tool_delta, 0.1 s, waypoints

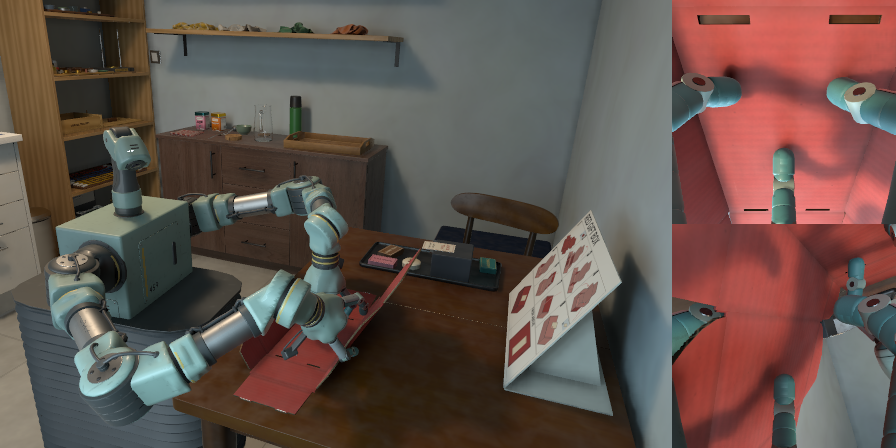R 43 538 864, 47 62 63, -24 -60 76, 76, tips 0 -46 146, 40 23 147, -40 23 146. L -8 606 994, 0 100 0, 99 0 14, 66, tips 0 41 143, 35 -20 143, -35 -21 143. Base. Camera 620, 1 34 94, 100 -4 0

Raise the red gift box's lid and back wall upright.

R517505498502495481499t500502500i500500500m500500500 L500500513500500499503t500499499i501497502m498499502 B500500500
